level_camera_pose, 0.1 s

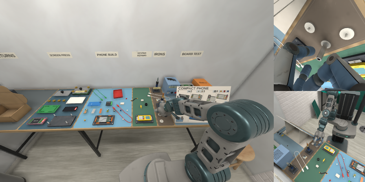R 206 618 497, -3 85 52, -100 0 -7, 34, tips 0 -26 157, -23 0 98, 0 26 157, -41 0 157. Camera 1499, 0 63 78, 100 0 0
R551654374497585552400500493034t500500500i500500500m500500500r500500500

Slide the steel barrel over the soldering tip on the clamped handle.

R551656375497585552400500494034
